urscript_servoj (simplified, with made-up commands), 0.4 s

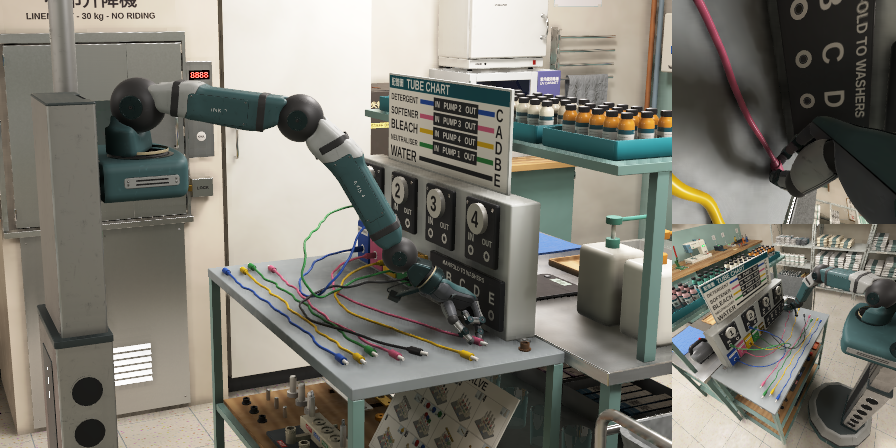R joints 29 88 62 -20 -52, 674 -356 15, 11 -60 -80, 98 18 0, 1, tips 15 36 123, 17 60 125, 6 44 66. Torso joints 879. Camera -388 -2023 707, 40 89 -22, 91 -41 0
servoj([0.5012, 1.5333, 1.0831, -0.3566, -0.9022])
rq_move(253)
set_thumb([0.015, 0.036, 0.123])
set_index([0.017, 0.060, 0.125])
set_middle([0.006, 0.044, 0.066])
set_torso([0.879])

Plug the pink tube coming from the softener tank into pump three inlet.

servoj([0.5016, 1.5157, 1.1006, -0.3544, -0.9034])
rq_move(255)
set_thumb([0.017, 0.046, 0.120])
set_index([0.017, 0.048, 0.121])
set_middle([0.006, 0.045, 0.063])
